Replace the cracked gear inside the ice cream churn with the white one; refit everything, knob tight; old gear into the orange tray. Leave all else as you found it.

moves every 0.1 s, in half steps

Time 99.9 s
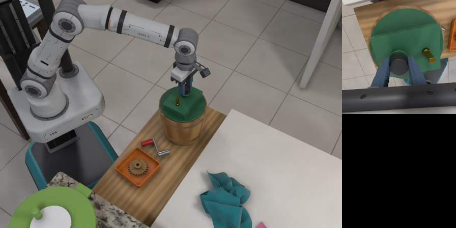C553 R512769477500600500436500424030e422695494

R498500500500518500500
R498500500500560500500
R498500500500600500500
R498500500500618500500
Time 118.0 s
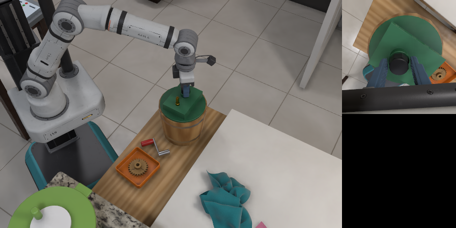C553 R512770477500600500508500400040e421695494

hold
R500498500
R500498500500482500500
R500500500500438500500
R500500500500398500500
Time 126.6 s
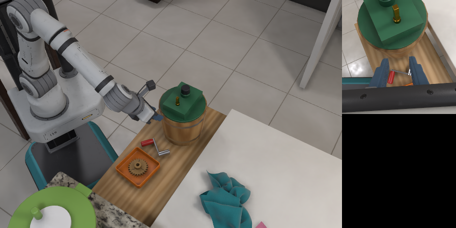C553 R485775451552579533553500415035e393684484

R453602432521560465500
R462614441510538479500
R474624452
R500628474500504498500
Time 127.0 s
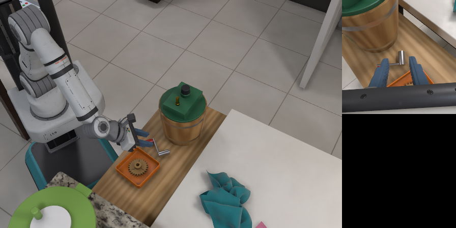C553 R478798440568569524533500406035e395687474

R525622494
R537592511
R539556517
R523522514
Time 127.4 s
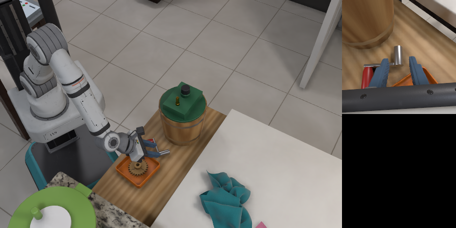C553 R485815442568569524533500406035e408696464

R510508507
hold
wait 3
R500498498
hold
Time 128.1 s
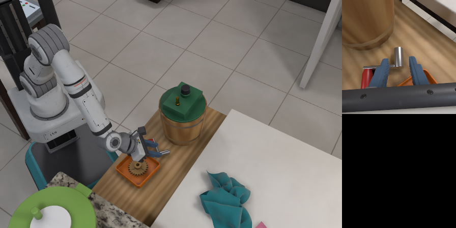C553 R486815442568569524533500406035e409697464

hold
R500498500
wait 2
R514516507500502502500
R529532514500504502500
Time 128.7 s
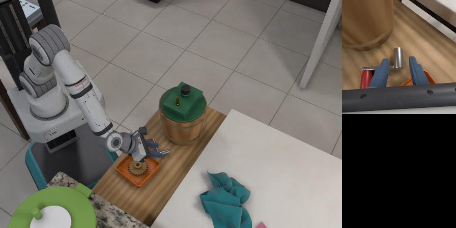C553 R487817442568570523532500405035e410697464

R539540517
R535536513
R525526510
R518518507
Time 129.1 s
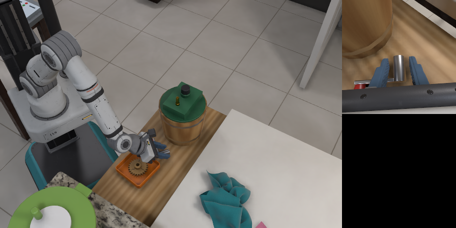C553 R494823445568570523531500405035e417702462

hold
R502502500
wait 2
R500500500500500500465
hold
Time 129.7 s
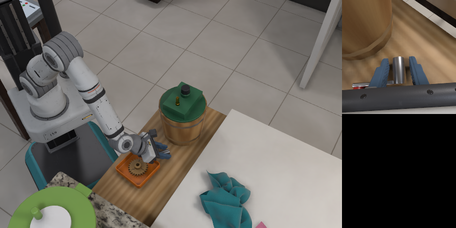C553 R495824445568570522531500405034e418703462

hold
hold
hold
hold
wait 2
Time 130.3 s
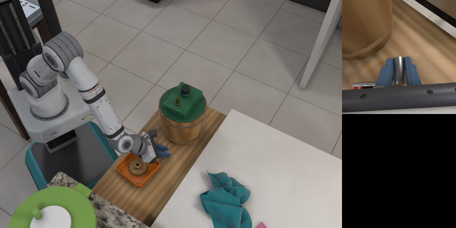C553 R495824445568570522531500405020e418703462

R500476502
R500450502500498502500
R498428504498490506500
R498424504495478514500
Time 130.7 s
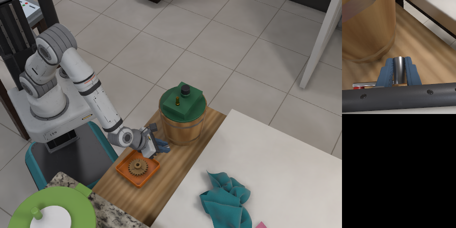C553 R494814446565572525535500406020e414698466

R496428506488464523500
R491434507484450531500
R490438505475436536500
R488436501467428540500
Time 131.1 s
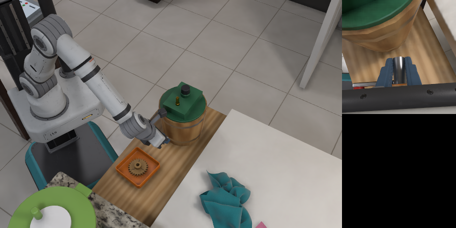C553 R493801447537587533567499426020e410694471

R488434501457422537500
R490430501453420533500
R494428502450420526500
R500428500446420520500
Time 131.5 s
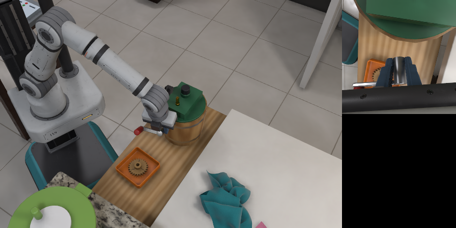C553 R491787447504599512596499472020e412693479

R504428502443420510500
R508428507444420504500
R513426511444420496500
R521428518445420488500
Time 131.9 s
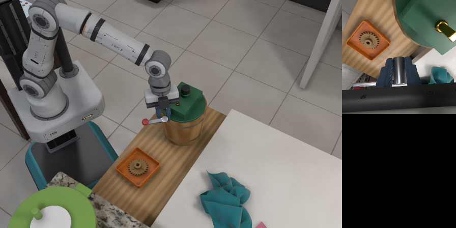C553 R493772448507596474596500527020e406688490

R528432526447420478500
R531436536452420472500
R540446555458424467500
R545460572466430467500
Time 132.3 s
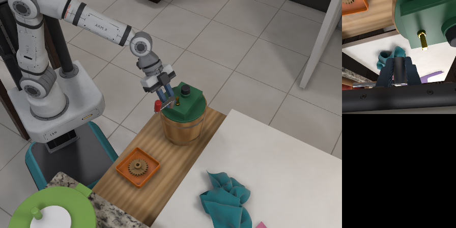C553 R500760457544579459568500573020e390682498

R539484571480452474500
R526504554491474485500
R514512529
hold
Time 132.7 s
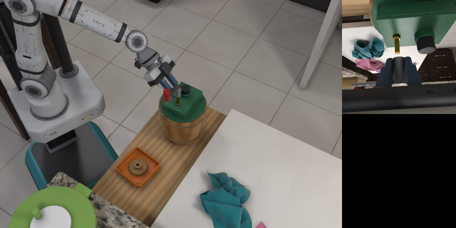C553 R505760466558572462554500584020e386681500

hold
hold
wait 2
R498502498
R498504498498500500500
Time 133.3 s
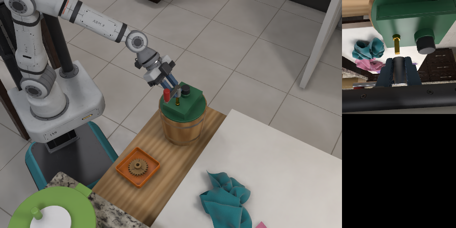C553 R505760466558572462555500584020e386681500

R498508498
R500510500
R500512500
R498512500
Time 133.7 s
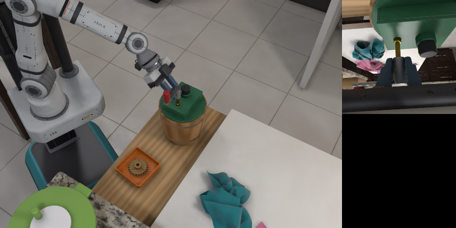C553 R505762466558572462554501584020e387681500

R498512500
R500512500
R500514500
R500512500
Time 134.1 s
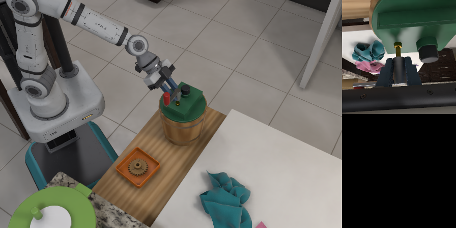C553 R505765466558572462555501584020e388681500

R500510500
R500512500
R500512500
R498512500
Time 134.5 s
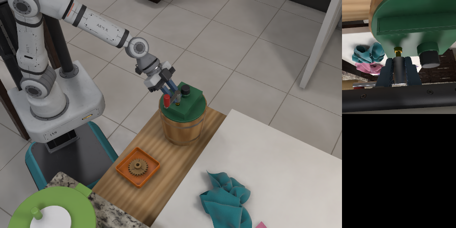C553 R505768466558572462554501584020e390682500

R498510500
R500512500
R500512500
R500510500
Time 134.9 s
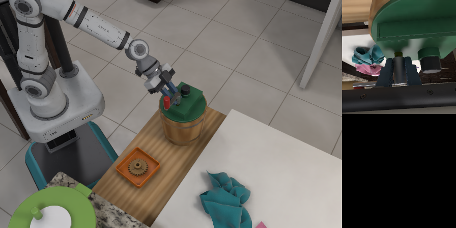C553 R505770466558572462554500584020e391682500

R500506500
hold
hold
R500500500500500500500
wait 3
R500500500500500500515
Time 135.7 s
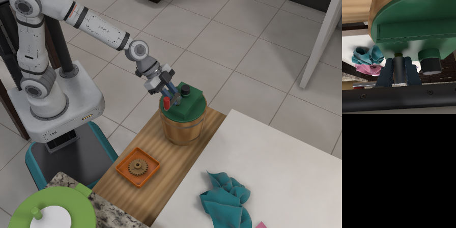C553 R505770466559571462554500584020e391682500

R500500500500500500514
hold
hold
hold
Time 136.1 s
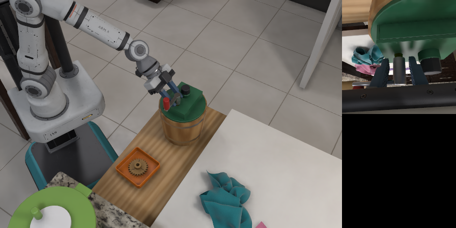C553 R505771466559571462554500584034e391682500

hold
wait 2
R483482511
R466460522500500502500
R447436532502500502500
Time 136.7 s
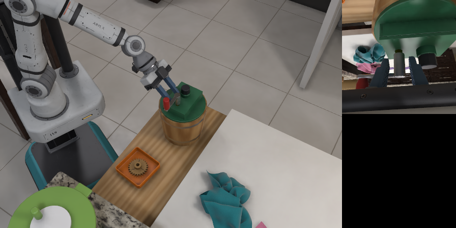C553 R501765469558572462555501584034e386681501

R443426538504500506500
R439416540511502517500
R437408539518502529500
R447416538520500530500
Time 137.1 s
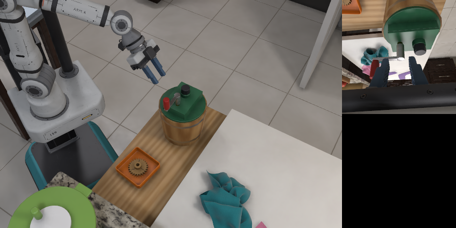C553 R488748476548582468555501583034e371679503

R460434531514498523500
R477462518509498513500
hold
hold
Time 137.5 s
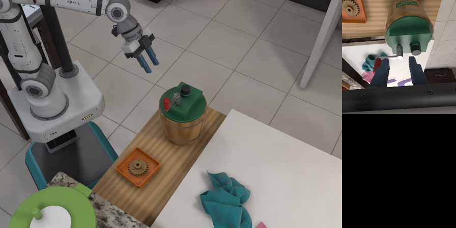C553 R484742480542587473554500584034e367679503

hold
hold
hold
hold
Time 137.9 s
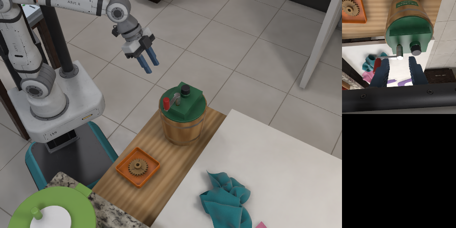C553 R484742480542587473554500584034e367679503

hold
hold
hold
hold
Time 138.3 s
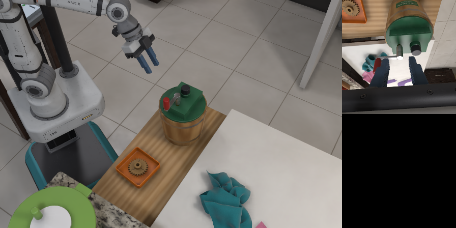C553 R484742480542587473554500584034e367679503

done
